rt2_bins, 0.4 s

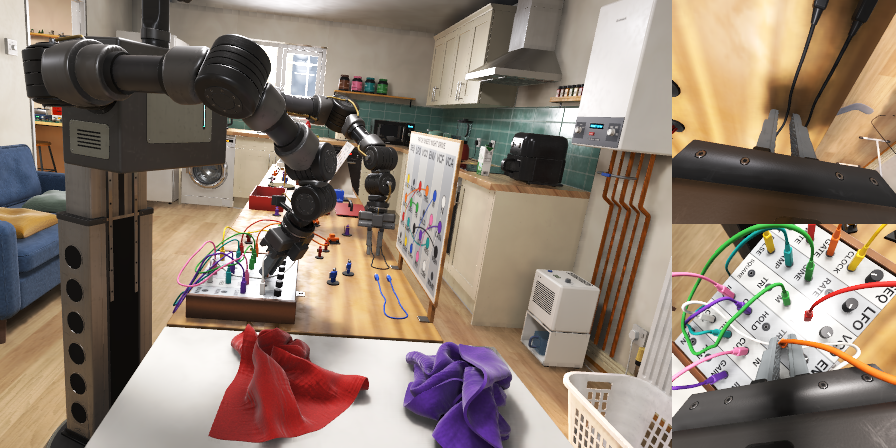R 409 -30 865, -52 9 -85, 17 99 0, 12. L 502 433 817, 8 -19 -98, 92 40 0, 18. Base. Camera 908 -865 1215, -37 90 -23, 91 40 10

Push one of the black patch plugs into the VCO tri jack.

0 128 128 136 128 128 128 255 128 128 127 128 128 128 214 128 128 128
